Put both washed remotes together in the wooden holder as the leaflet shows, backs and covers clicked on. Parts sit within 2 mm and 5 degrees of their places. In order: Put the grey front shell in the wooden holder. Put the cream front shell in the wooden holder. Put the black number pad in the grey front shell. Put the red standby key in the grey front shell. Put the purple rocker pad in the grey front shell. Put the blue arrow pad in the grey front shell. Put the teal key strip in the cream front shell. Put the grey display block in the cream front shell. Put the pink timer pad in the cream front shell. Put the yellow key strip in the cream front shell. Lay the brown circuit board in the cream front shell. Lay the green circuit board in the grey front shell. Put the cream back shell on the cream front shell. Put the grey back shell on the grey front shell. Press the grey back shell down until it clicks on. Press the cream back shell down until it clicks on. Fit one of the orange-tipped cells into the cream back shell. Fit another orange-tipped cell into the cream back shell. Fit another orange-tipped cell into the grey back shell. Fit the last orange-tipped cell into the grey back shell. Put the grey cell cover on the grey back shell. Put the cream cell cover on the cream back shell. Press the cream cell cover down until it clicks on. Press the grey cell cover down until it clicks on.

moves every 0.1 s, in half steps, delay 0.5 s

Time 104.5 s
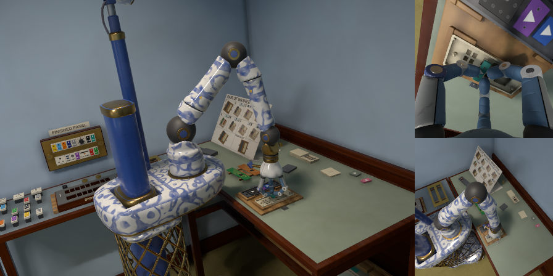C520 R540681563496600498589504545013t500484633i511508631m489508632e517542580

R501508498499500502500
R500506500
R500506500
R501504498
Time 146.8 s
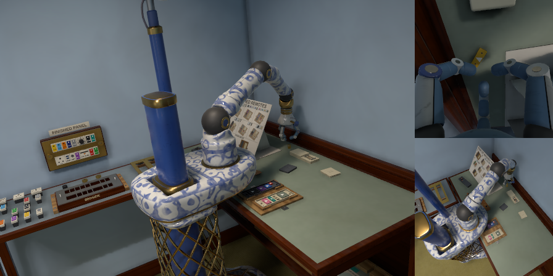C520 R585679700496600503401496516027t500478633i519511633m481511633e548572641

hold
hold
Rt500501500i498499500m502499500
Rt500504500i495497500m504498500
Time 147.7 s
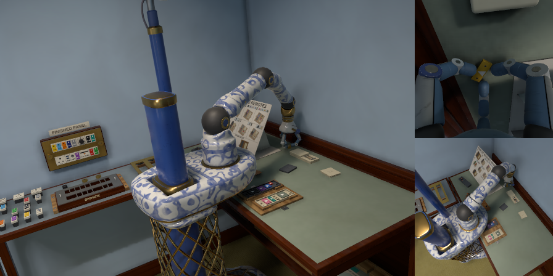C520 R585688700496600503401495516024t500479633i517510633m482510633e550579643

Rt500503499i498498499m502498499
hold
Ri499497499m501498500
hold
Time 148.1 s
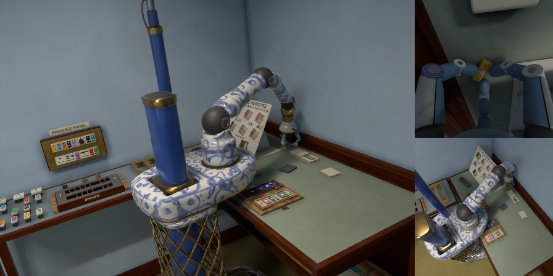C520 R585688700496600503401495516019t500481632i514509633m485509632e550579643

hold
R500498500
R500496500
R500494500
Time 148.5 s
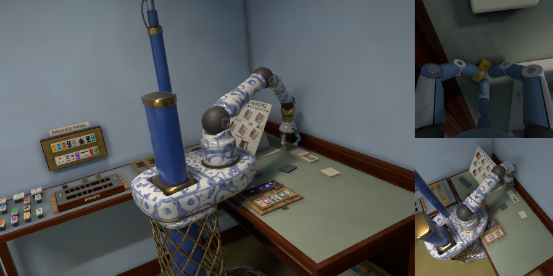C520 R585688700496600503401495516018t500481633i513509632m486509632e550579642

R500490500
R500484500e496490500
R501480498e493486501
R501480498
R500486500
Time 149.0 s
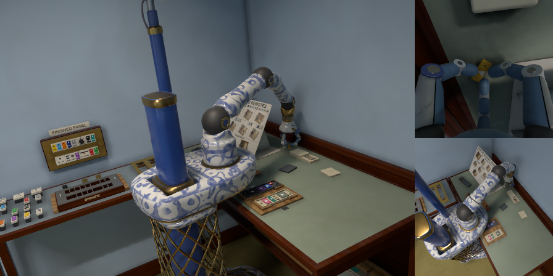C520 R585688700496600503401495516018t500481633i513508632m486509632e550578642

hold
hold
hold
R499490497500508500500
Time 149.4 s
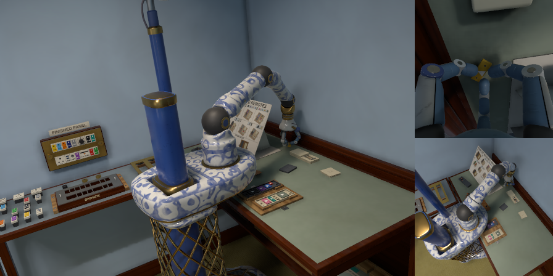C520 R586685699496600503401495516018t500481633i513508632m486509632e548575642

R496478494499520502500
R493470482497540501500
R492468468496560500500
R493472456497572503500
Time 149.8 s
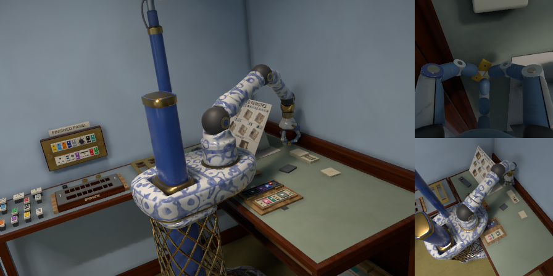C520 R586683700496600503401495516018t500481633i513508632m486509632e548575642

R495482446497578503500
R496490438497580503500
R496496438495580502500
R496498438495580502500
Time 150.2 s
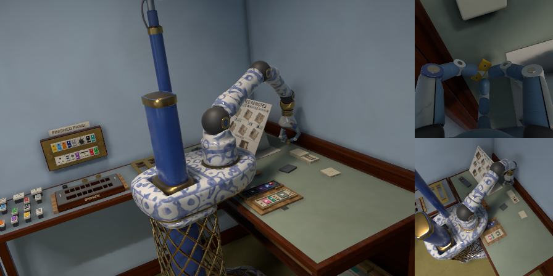C520 R584678696496600503410495543018t500481633i513508632m486509632e546568641

R496500438497580503500
R495500435497580503500e479474493
R497500436495580502500
R496498438495580502500
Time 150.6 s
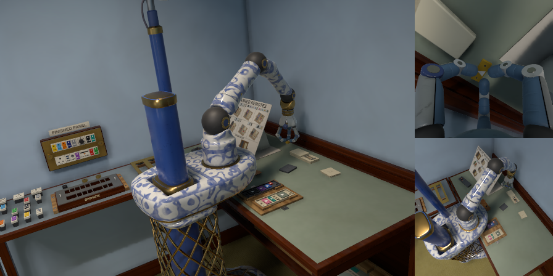C520 R583675684496600503448495585018t500481633i513508632m486509632e542559637

R496500438497580501500
R497500436497580501500
R495500435497580503500
R494498437497580503500
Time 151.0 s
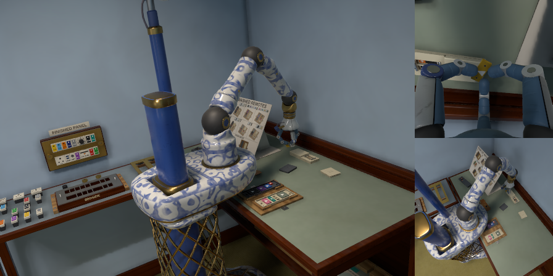C520 R582676670497600503504497600018t500481633i513508632m486509632e538553635

R496500438495578502500
R496500438496580500500
R497500436497580501500
R495500435497580501500
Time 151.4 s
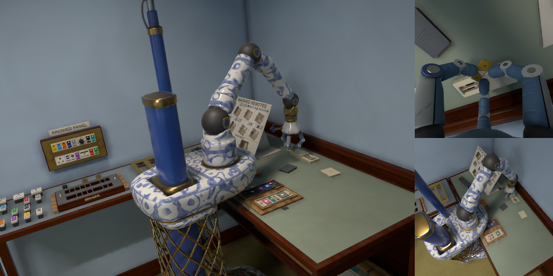C520 R582676657497600503559500580018t500481633i513508632m486509632e536549633

R497500436497580501500e494494500
R496498438497580501500
R496500438497580501500
R496500438497578501500
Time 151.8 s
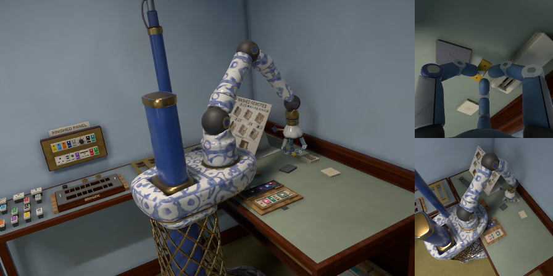C520 R580676644498600502594502534018t500481633i513508632m486509632e535546631

R496500438497578501500
R496500438497580501500
R497500440497580501500
R496500446497576501500
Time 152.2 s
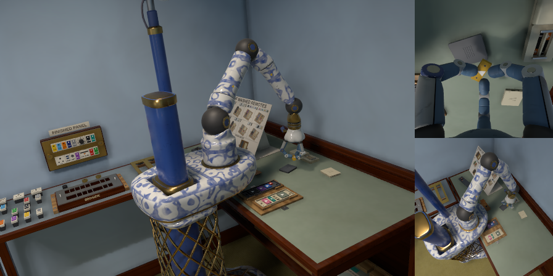C520 R580675630498600502597502476018t500481633i513508632m486509632e534545630

R495500455497570501500e502506505
R497500466498552499500e501506507
R500500480498532499500
R499500491498516499500
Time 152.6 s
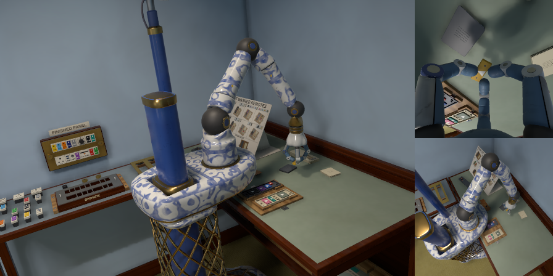C520 R579675617498600501567502426018t500481633i513508632m486509632e535544628

hold
hold
hold
B496501500
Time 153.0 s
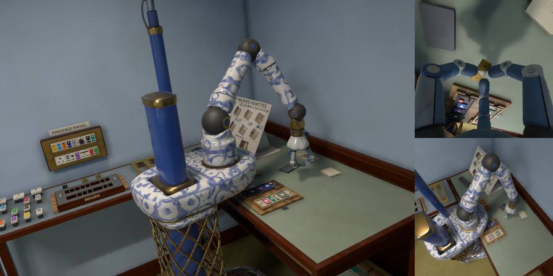C520 R579675609499600501533501406018t500481633i513508632m486509632e536545629

B485502500
B469504500
B455506500
B447508500
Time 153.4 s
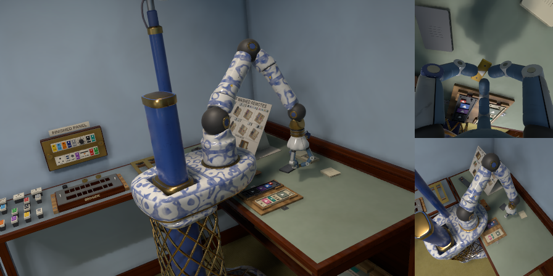C520 R578675609499600500531501405018t500481633i513508632m486509632e536545629

B445508500
B449508500
B459506499
B473504499
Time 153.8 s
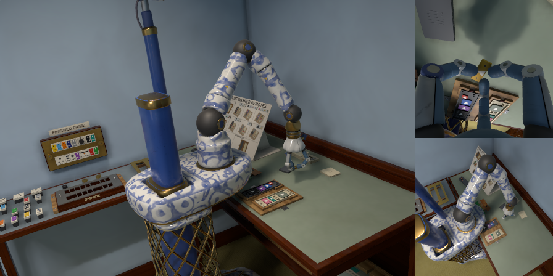C520 R568676604499600500531501405018t500481633i513508632m486509632e525546624

hold
hold
hold
hold
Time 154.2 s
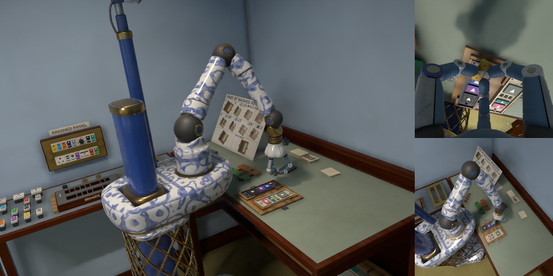C520 R548675595499600500531501405018t500481633i513508632m486509632e506545615

hold
hold
R500500500500502500500
R499498493500510500500
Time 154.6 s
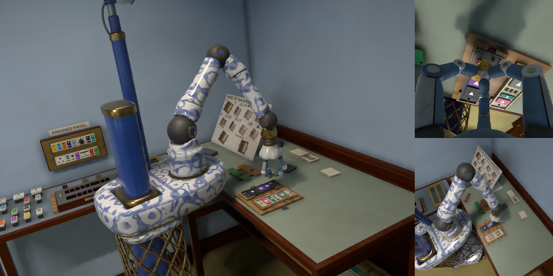C520 R546676594499600500531501405018t500481633i513508632m486509632e504545614

R499498487500520500500
R498498473500538500500
R497498462500556500500
R495500455500568500500
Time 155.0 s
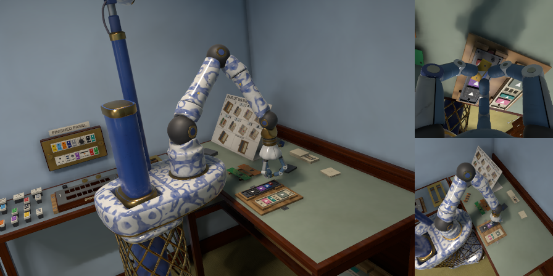C520 R546675594499600500531501405018t500481633i513508632m486509632e504545614

R495500450498574499500
R496502448498576499500
R496502446500574500500e520516500
R495504446500574500500
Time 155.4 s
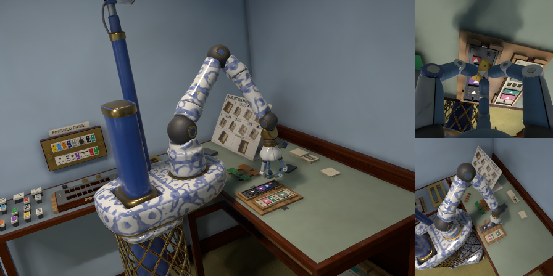C520 R546675589499600501505501400018t500481633i513508632m486509632e505546613

R496508446500574500500
R496514448498570499500
R496520453497560501500
R497520466500542500500
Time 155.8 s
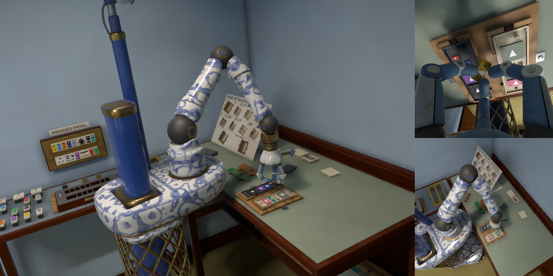C520 R545675578500600500452500412018t500481633i513508632m486509632e508548612

R498518480500522500500
R498510488500510500500
hold
R500500500
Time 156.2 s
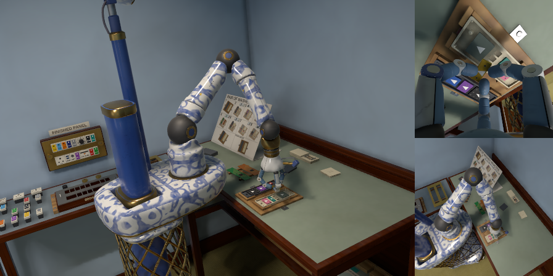C520 R544678567500600500416500446018t500481633i513508632m486509632e514552611

hold
hold
R500504500
R500508500500498500500
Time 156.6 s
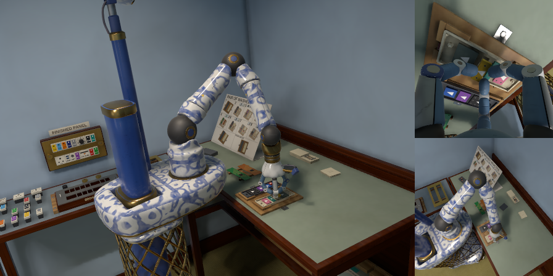C520 R543681564500600500410500456018t500481633i513508632m486509632e518554609

R500510500
R500508500
R500506500
R500506500
R497504501
R497502501
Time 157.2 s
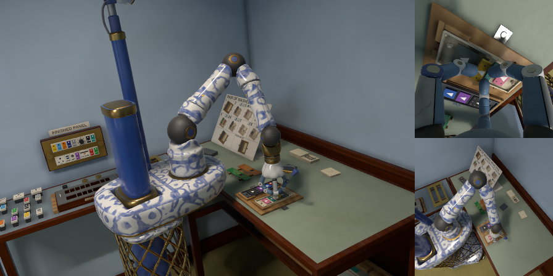C520 R543682564500600500411500455018t500481633i513508632m486509632e518555609

R499502502
R499504502
hold
R501502498i500498500m499498500
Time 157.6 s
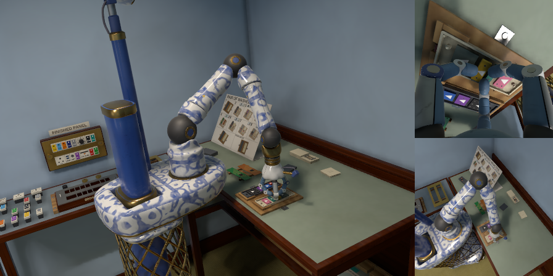C520 R543684564500600500411500455018t500481633i513508632m486509632e519556609

Rt500501500i500499500m500499500
Rt500499500i501500500m499500500
Rt500498500i502501500m499501500
Rt500497500m498501500
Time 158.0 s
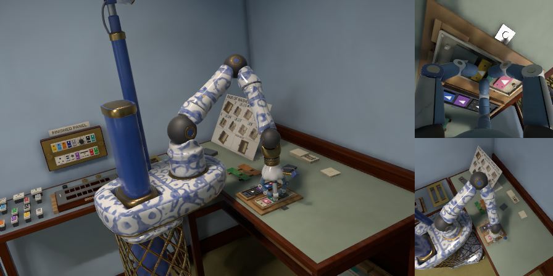C520 R543684564500600500411500455018t500481633i513508632m486509632e519556609

Ri503502500m497502500
Rt500498500
hold
hold
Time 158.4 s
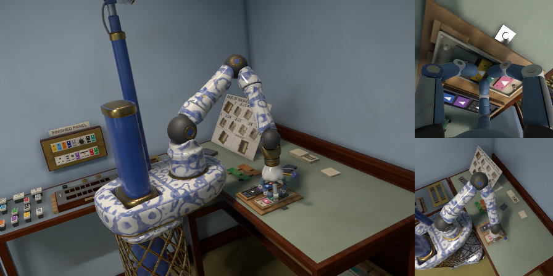C520 R543685564500600500411500455018t500480633i513508632m486508632e520557609

Rt500501500i501500500m499500500
Ri501500500
hold
Rt500501500
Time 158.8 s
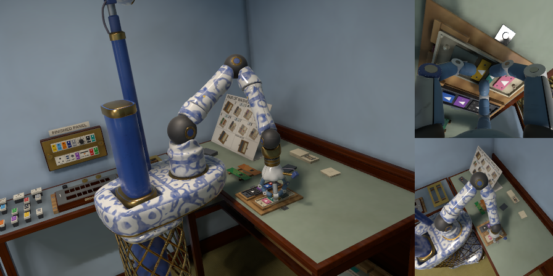C520 R543685564500600500411500455025t500478633i517510632m483510632e520557609

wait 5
R500492500
R500480500
R497462501
R497448501e465466507
R497440501e458464506
R500442500e459466505
R500456500e471476503
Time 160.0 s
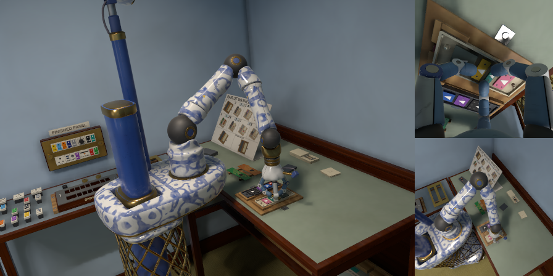C520 R543683564500600500411500455025t500479633i517510633m482510632e518555609

R500472500e481486503
R500488500500500500500e493494501
R500496500e497500501
hold
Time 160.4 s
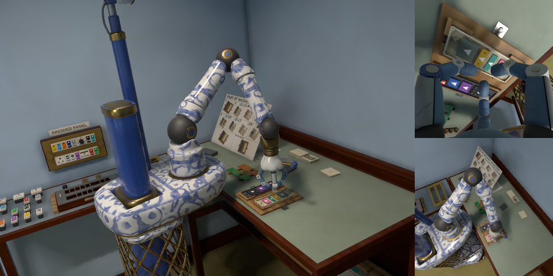C520 R543671564500600500411500455025t500479633i517510633m482510632e510547609

hold
Ri501500500
Rt500493506i507504506m493504506
Rt500476514i523513515m477513515
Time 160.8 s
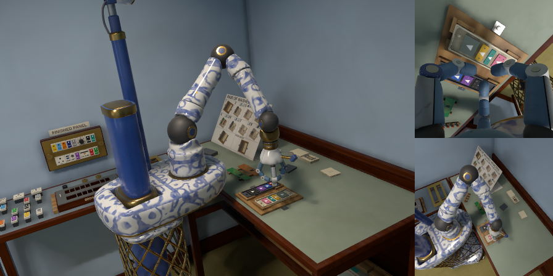C520 R543667564500600500411500455025t500479633i517510633m482510632e508545610

Rt500454515i538522516m462522516
Rt500451508i544525508m456525508
Rt500463500i533519500m467519500
hold
Rt500493498
Ri502501499m498501499
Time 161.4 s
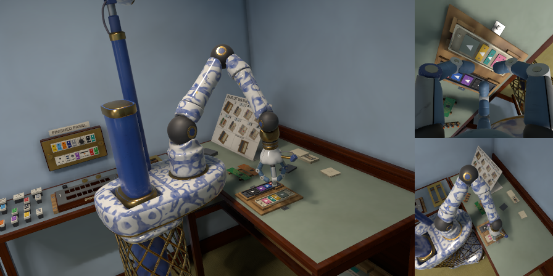C520 R543667564500600500411500455056t500464644i531518644m469518644e508546610

R500498500
R499490502500494500500
R498482506500486500500t500504500i498499500m502499500
R496486520500466500500t500510500i493496500m507496500
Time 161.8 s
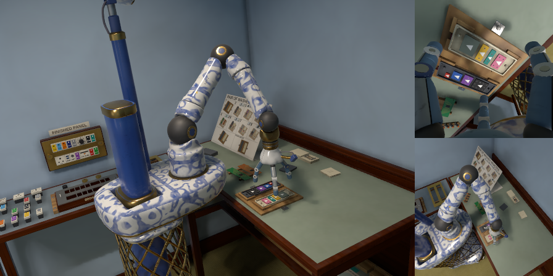C520 R543667564500600500411500455142t500419647i570540648m430540647e508546610

R493494536500446500500t500512500i490494500m510494500
R490502550500430500500t500510499i491495499m509495499
R486504559500424500500t500507499i492495499m509495499
R486504566501422498500t500506500i491495500m509495500
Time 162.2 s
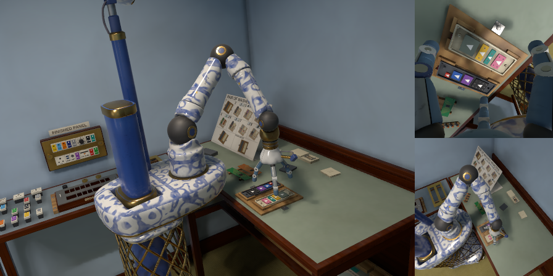C520 R543666564500600500412500453142t500418647i571541647m429541647e506544610

R487504568501422498500t500505500i490494500m510494500
R485506567500422500500t500506500i490494500m511494500e474488506
R485506567500422500500t500507500i490495500m510494500e475492507
R487506568500422500500t500507500i490494500m510494500e479492504
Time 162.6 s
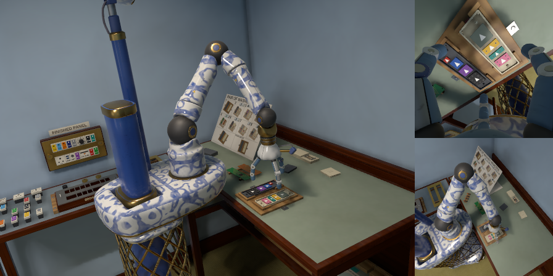C520 R541665573500600500438500421121t500432647i560534647m440534647e500540609

R487504568501422498500t500508500i490494500m510494500e481492503
R487504568501422498500t500508500i490494500m510494500e483494504
R487506568500422500500t500509500i496498500m504498500
R487506568500422500500t500509500i495498500m504497500
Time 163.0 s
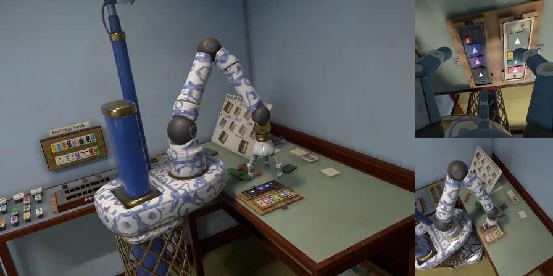C520 R538666587501600500491500400099t500439646i548528647m452528647e494537610

R486504566501424498500t500512500i496498500m503498500
R487504566501422498500t500502500i495497499m505497499
R487506568500422500500t500502500i493496499m506497499
R487506568500422500500t500503500i500499500m501500500
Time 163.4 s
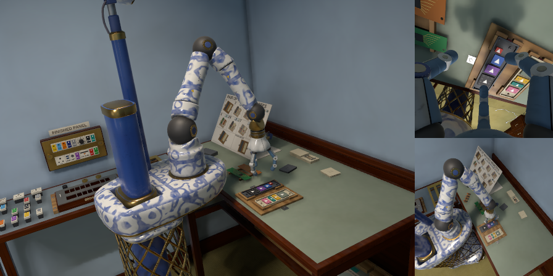C520 R535667602501600500548499412075t500449646i537521647m464521647e490536611

R486506566500422500500i498498500m502499500
R487506566501422498500t500502500i503501500m498501500
R488506564501424498500t500502500m498501500
R489508558500428500500t500501500
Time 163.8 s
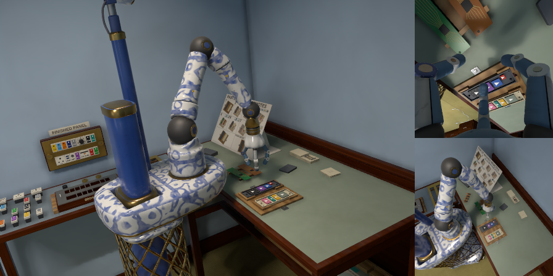C520 R532669616502600500588499452062t500458647i532519646m468518646e488536613

R489510552500436500500
R493508538500452500500
R495506522500470500500
R499504508500486500500
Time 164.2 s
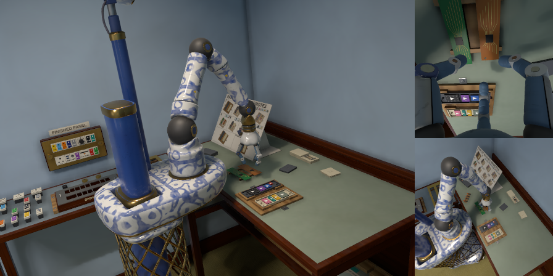C520 R530670630502600501600498508058t500461647i532518646m469518646e487538616

hold
hold
hold
R501512503
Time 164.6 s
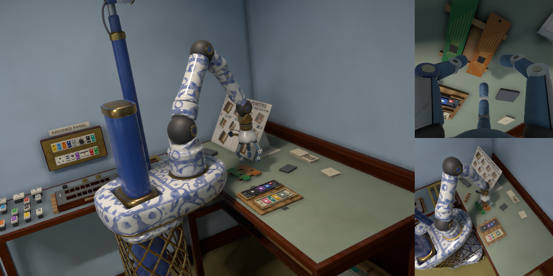C520 R527672640501600501588499548060t500462647i533519646m468519646e488540618

R503526503
R506540507
R507548505
R503542503
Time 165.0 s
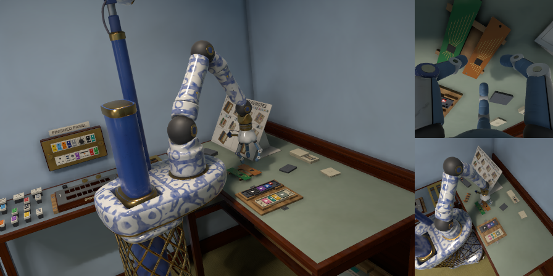C520 R527672641501600501586498551060t500462647i533519646m468519646e488540618

R502528501503500499500e512520512
R500514500e504510506
Re501504503
hold
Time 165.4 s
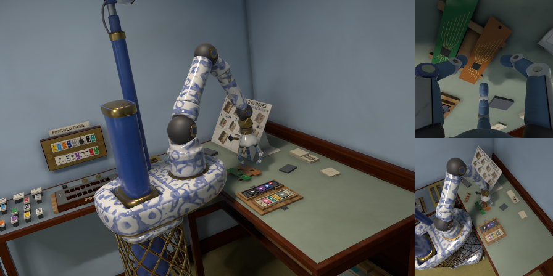C520 R528680642501600501586499551060t500462647i533519646m468519646e493545622

Rt500503500i498499500m502499500
Rt500508500i493497500m507496500
Rt500512500i490495500m510494500
Rt500512500i490495500m510494500
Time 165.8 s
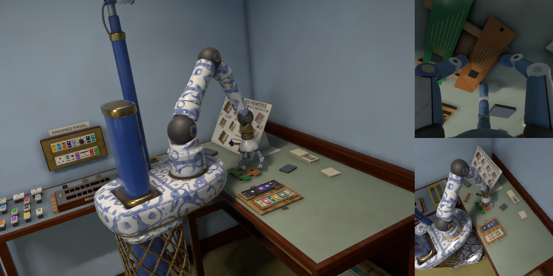C520 R529684642502600502586498551060t500462647i533519646m468519646e494548624

Rt500499500i490494500m510494500
Ri489492499m511492499
Rt500507498i496496498m504495498
Ri499498498m502497498
